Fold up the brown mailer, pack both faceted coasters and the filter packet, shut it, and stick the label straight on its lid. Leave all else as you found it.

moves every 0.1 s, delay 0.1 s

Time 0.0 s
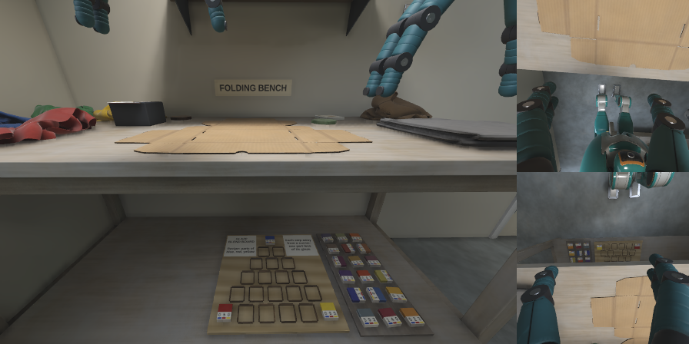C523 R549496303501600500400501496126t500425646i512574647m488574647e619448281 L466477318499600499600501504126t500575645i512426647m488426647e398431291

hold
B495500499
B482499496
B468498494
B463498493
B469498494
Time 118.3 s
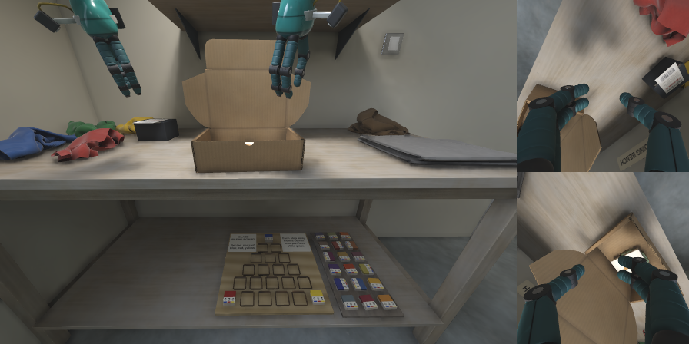C523 R521492364504592540454537420045t500465645i512528647m488528646e582444300 L424492368501594534451471582036t500529644i512476645m488476645e392463288

R543487542501473491500t500502500i500501500m500501500e511498495 L525489527505524511500t500501501i500495501m500495501
R543489541501473491500t500501500i500499500m500499500 L525490527505524511500
R540487539502474492500t500505499i500496499m500496499 L523487526505522511500m500495501
R526495524501483495500t500501500i500499500m500499500 L515495515503514507500t500502501
Rt500501500i500502500m500502500 L505497505
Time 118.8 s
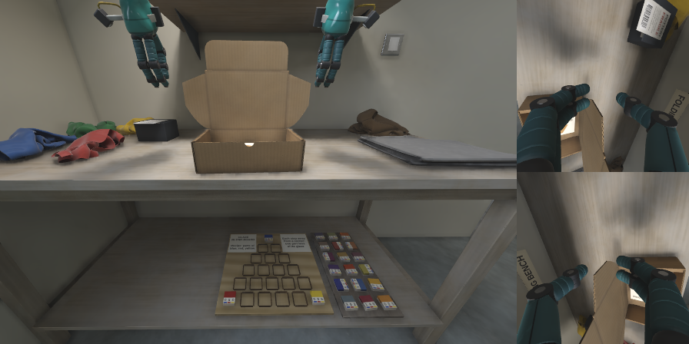C523 R544487385498591541502542409036t500472645i512525646m488525646e585445299 L437486383498591542496458591039t500529645i512472646m488473646e406459295

R499499500501499499500t500499501i500503501m500503501 L499500500
L499500500500500500500
hold
L501500500
hold
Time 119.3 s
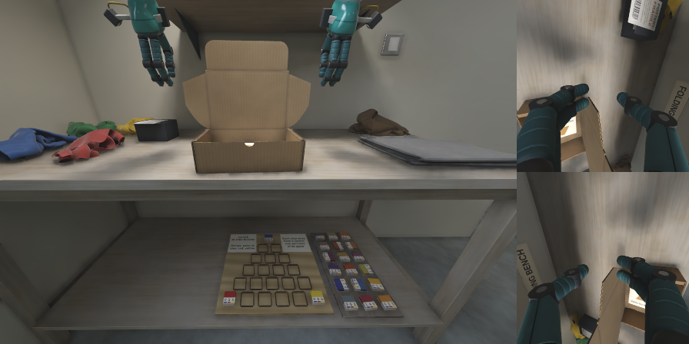C523 R544487386498591542503542409040t500471646i512528647m488528647e585445299 L438486383498591542497458591040t500529646i512472646m488472647e406459295

hold
hold
R500500499 L499500499
hold
hold
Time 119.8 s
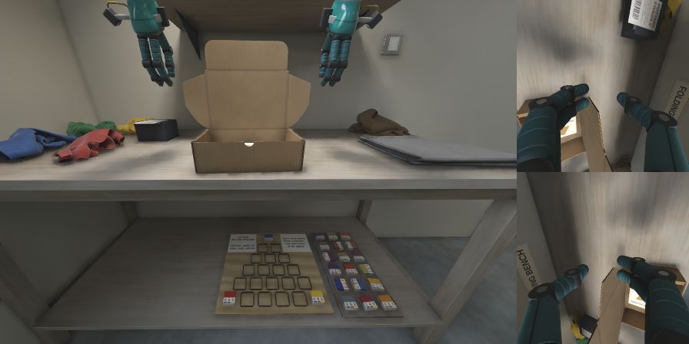C523 R544486385498591542503542409040t500471646i512528647m488528647e585445299 L437486382498591542497458591040t500529646i512472646m488472647e406459295

hold
R491502501500499500500t500505500i500495500m500495500 L509502500500499499500t500495500i500504500m500505500
R483504501 L518504499500498499500
R479506501500498499500t500505500i500495500m500495500 L521505499499498500500t500495500i500504500m500505500
R479505501499498499500t500505500i500495500m500495500 L520505499499498500500t500495500i500504500m500505500
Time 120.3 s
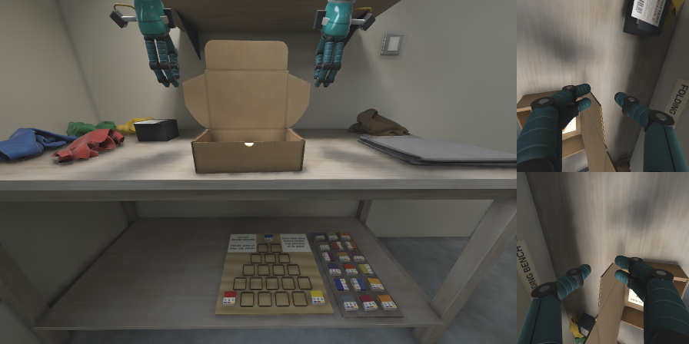C523 R538488386498591542505542409031t500475646i512524647m488524647e582446301 L443488382498591542495458591031t500524646i512476646m488477646e409459297

R479505501t500505500i500495500m500495500 L521505498500497499500t500495500i500504500m500505500
R481505500500498500500t500505500i500495500m500495500 L520504498t500495500i500504500m500505500
R487504500t500505500i500495500m500495500 L514503499t500495500i500504500m500505500
R492502500t500505500i500495500m500495500 L508501500500499500500t500495500i500504500m500505500
R495501500t500505500i500495500m500495500 L505501501t500495500i500504500m500505500
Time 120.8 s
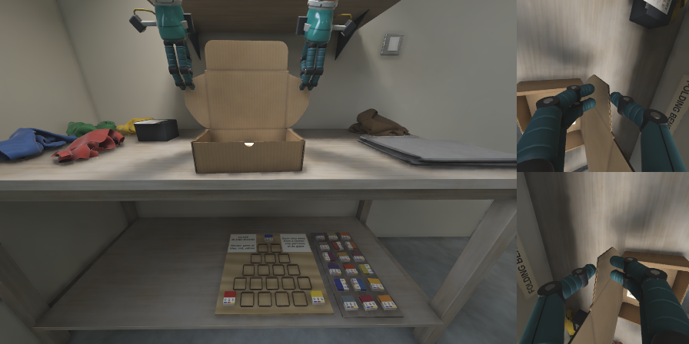C523 R530490386497591542507542409017t500483646i512517647m488517647e576447303 L451490381497591542491458590017t500517646i512481646m488484647e413460298

R495500500t500505500i500494500m500495500 L505501501t500495500i500504500m500505500
R496500499t500505500i500494500m500495500 L504501501t500495500i500504500m500505500
R496501499t500505500i500494500m500495500 L504500500t500495500i500504500m500505500
Rt500505500i500494500m500495500 L503500500t500494500i500504500m500505500
Rt500499500i500494500m500495500 Lt500494500i500504500m500505500
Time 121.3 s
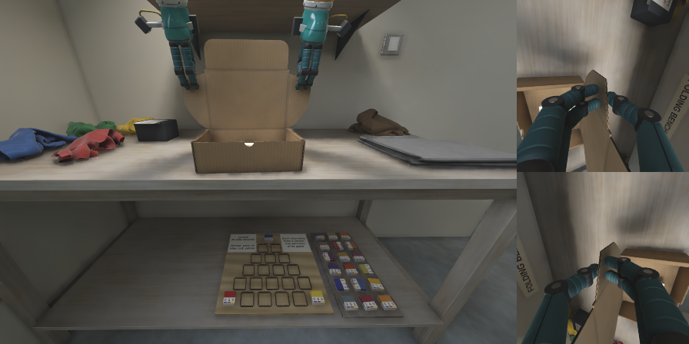C523 R528490386497591542507542409003t500489646i512509647m488510647e575447303 L454490382497591542491458590005t500510646i512487646m488490647e415460299

R499500500t500499500i500499500m500494500 Lt500500499i500504500m500500499
Rt500507497i500495498m500496498 Lt500501499i500504500m500500499
Rt500515494i500493496m500494497 Li500504500
R499500499500502501500t500519492i500489495m500492495 L500500499500498499500i500505500
R499500495500512506500t500516492i500489495m500491495 L501500495501489494500t500495498i500501499m500503499
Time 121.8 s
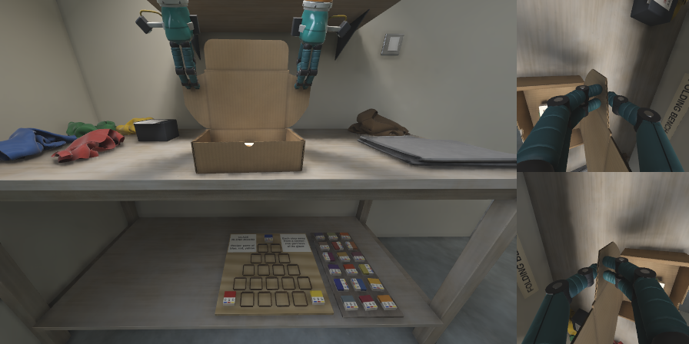C523 R528490385497591542504542409000t500491646i512507647m488508647e574447303 L454490381497591542488458590003t500511646i512492647m488490647e415460299

R499500491501523511500i500488495m500489495e511497497 L502500491502478489500t500489495i500504497m500507497
R498500489501528513500t500515493e513496496 L503500489503473487500t500484493i500507496m500511495e490507497
R498500488501529514500 L503500489503472487500t500485493i500508497m500513495e491506497
R496500489502529515500 L505500490503472486500e493506497
R495501489501529515500i500492496m500486493 L507501490503472486500m500514494
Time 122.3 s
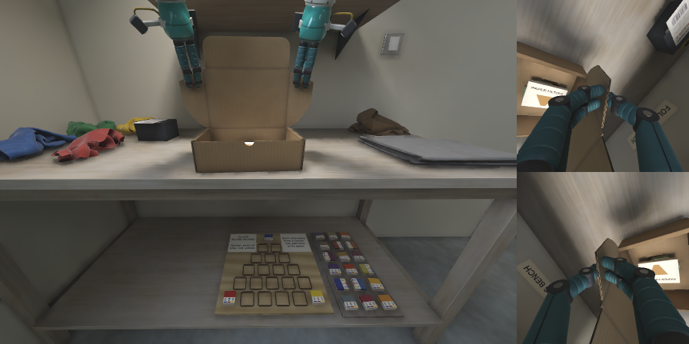C523 R528490380498589545455539420000t500491646i512505646m488509647e580446301 L455490377497589545443462573000t500509645i512495645m488489647e410464297

R494500489501529516500 L508500490503472485500i500505498
R493501489501529516500 L509501490503472485500
R491501490502529516500 L510501490504472485500
R491501489503528516500t500516492i500494498m500487494 L510501491505472484500
R491502489504528517500 L511502491506473484500
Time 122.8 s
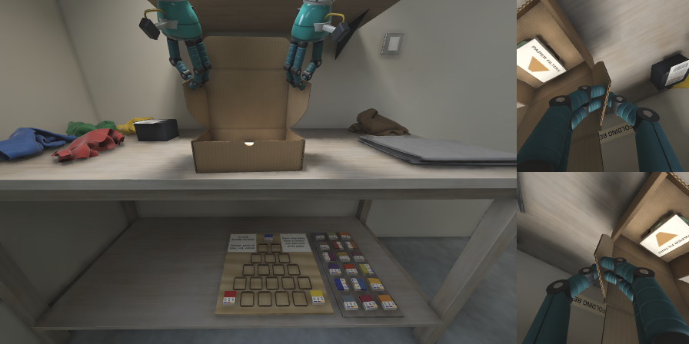C523 R524491374497587550410520461000t500491646i512504645m488508646e584448301 L459491371497587550405482525000t500509645i512495645m488491646e409469297

R490503489504528517500 L512503490506474484500
R490504489504527518500 L512504491506474483500
R490505489506526518500e507504498 L510505490508475484500
R493510484511521515500 L509510484513480487500
R496516478517515512500 L507517477519487491500
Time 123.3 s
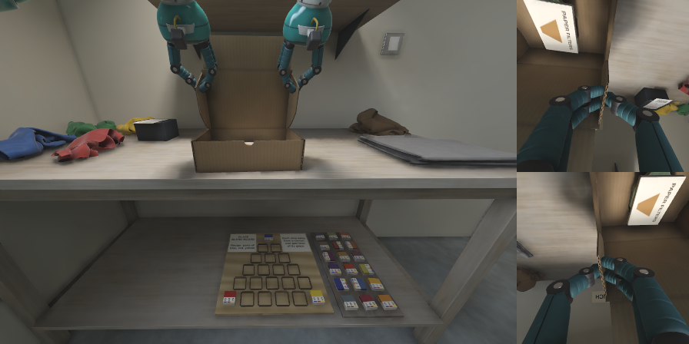C523 R520493368497580560400495501000t500491645i512505646m488507646e588450300 L464493366496580560401506486000t500508645i512494645m488492646e408479295

R499524475522508508500 L504524474523493495500
R502530474525503504500 L503530473525498499500
R503535476526501502500 L502534476525499501500
R502538481527501502500 L501537480526500501500
R501540485528500502500e496545500 L501539485527500501500
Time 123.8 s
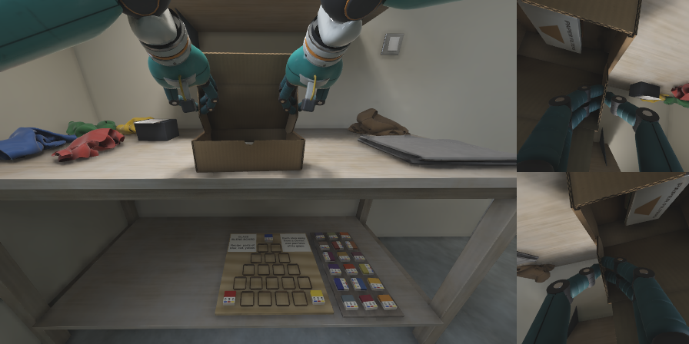C523 R520510355495541591401483502000t500492645i512505646m488508646e595466298 L465509353495541591402517486000t500508645i512494645m488492646e398498284

R501540489528500502500e492545500 L501538489527500502500
R501526493519500501500e493533499 L501525493518500502500
R501512497 L501511497507500501500
hold
hold
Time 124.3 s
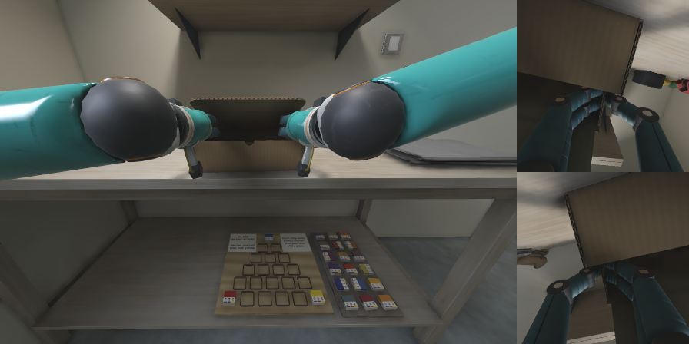C523 R520517353494520598402482498000t500492645i512505647m488508646e593479297 L465517350494521598402518490000t500508645i512494646m488492646e396509276

hold
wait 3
L501500500
hold
hold
R500501499t500512494i500494497m500490496
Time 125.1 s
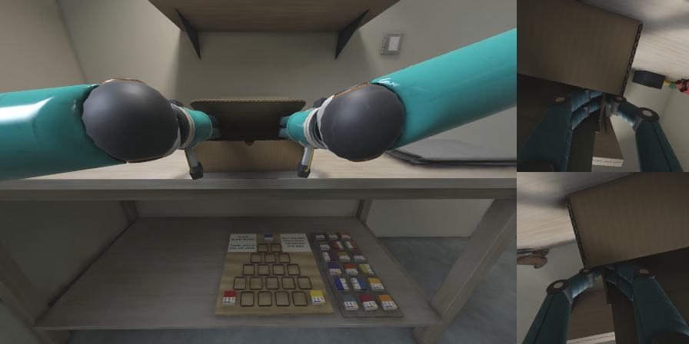C523 R520518353494521598402482498000t500492645i512505647m488508646e593479297 L466517350494521598402518490000t500508645i512494646m488492646e397509276

R500500498t500505498i500498499m500496499
R501500497t500499500i500501500m500501500
R503499494500499501500t500498500i500502500m500502500
R513495482500493500500t500498500i500504500m500503500
R525490473501486498500t500497499i500505500m500503499
R539490481501480497500t500489500i500513500m500510499e562464458 L500501500500500500500
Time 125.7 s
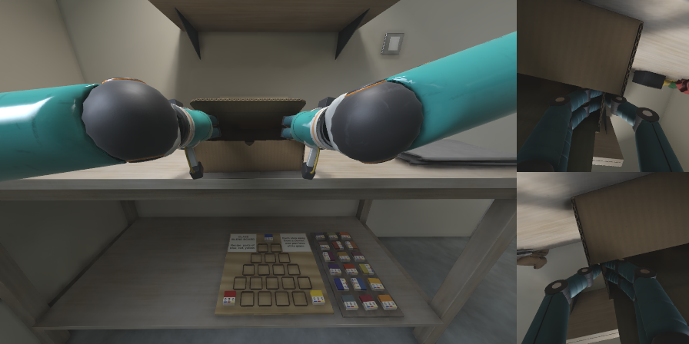C523 R525516345485521597402483488007t500488646i512509647m488515647e603475292 L466517350494521598402518490000t500508645i512494646m488491646e397509276

R547492495502475497500t500482500i500520500m500517499e564451445
R543490505498474498500t500476500i500525500m500524500e550445444
R526482513489478501500t500474500i500527500m500526500e529447458 L500500500499500500500
R511472521482482503500t500479500i500522500m500520500e511456472 L499498500498500499500
R503468525478483504500m500512500 L499497501497500499500
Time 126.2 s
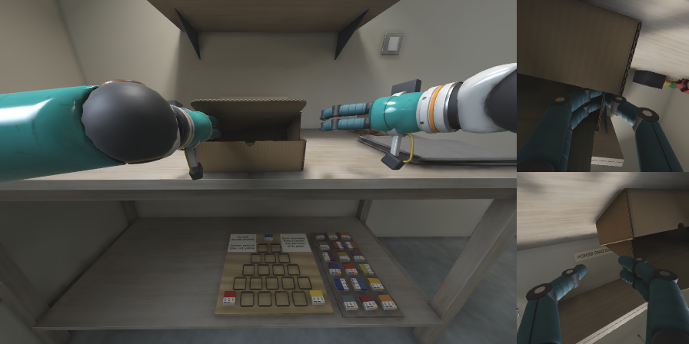C523 R540510347451528582413481454062t500460646i512538647m488540647e624450269 L466517350494521598402518491000t500508645i512494646m488492646e396508276

R502467525477482505500
R497468527478482506500 L500497501498500500500
R486479532479482505500 L500497501497500500500
R475490536480483504500 L500497501497500499500
R470499536482486503500 L500498501498500499500
